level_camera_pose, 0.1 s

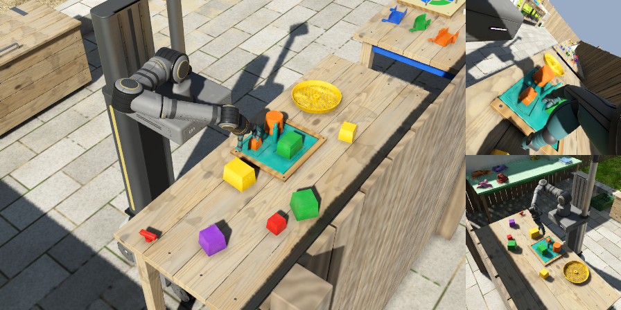R 33 1239 1358, 1 100 0, 66 -1 75, 68, tips 12 -1 105, 17 80 106, 3 80 106. Base. Camera 1335, -1 69 72, 100 2 0
R508810589501600500566499575068t500500500i500500500m500500500 B500500500

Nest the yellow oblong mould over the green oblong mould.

R502809573500600500569500572069t500499500i500501500m500501500
